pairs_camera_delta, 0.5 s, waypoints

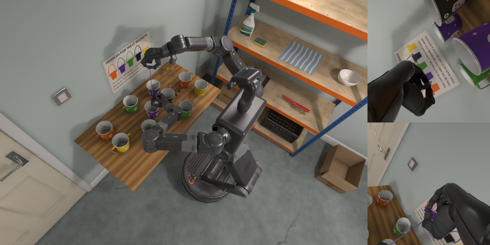R -192 -297 1129, -37 47 80, -93 -21 -30, 0, tips 18 36 106, 19 54 108, 6 45 62, -10 43 56, -22 42 51. L -223 -150 1399, -99 -7 11, -12 85 -52, 0, tips 17 -38 107, 19 -51 108, 6 -43 74, -10 -40 66, -21 -39 60. Base. Camera 2143, 7 -52 -85

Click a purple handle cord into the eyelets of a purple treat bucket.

R: grip=+1 thumb thumb_x=+0 thumb_y=+13 thumb_z=-8 index index_x=+3 index_y=-15 index_z=-11 middle middle_x=+0 middle_y=+0 middle_z=+0 ring ring_x=+0 ring_y=+0 ring_z=+0 little little_x=+0 little_y=+0 little_z=+0 | L: position x=+0 y=+0 z=+0 rotation rx=+0.0 ry=+0.0 rz=+0.0 thumb thumb_x=+1 thumb_y=-5 thumb_z=-3 index index_x=+1 index_y=+4 index_z=-3 middle middle_x=+0 middle_y=+0 middle_z=-3 ring ring_x=+0 ring_y=+0 ring_z=-3 little little_x=+1 little_y=+0 little_z=-3 | base forward=+0 left=+0 turn_left=+0.0
